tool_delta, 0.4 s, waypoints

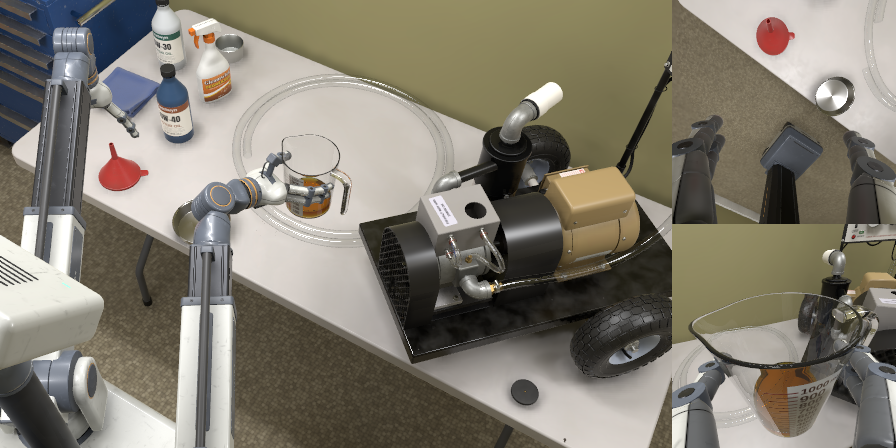R -22 1154 1039, 69 35 63, 68 0 -74, 112, tips 0 -68 146, 12 62 147, -12 61 147. L -486 1198 1190, 0 100 0, 100 0 4, 126, tips 0 75 145, 12 -74 147, -12 -74 147. Camera 1554, 3 79 62, 100 -4 0

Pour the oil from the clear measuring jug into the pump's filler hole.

R566573499491501499485t500533503i500471501m500471501 L500500500
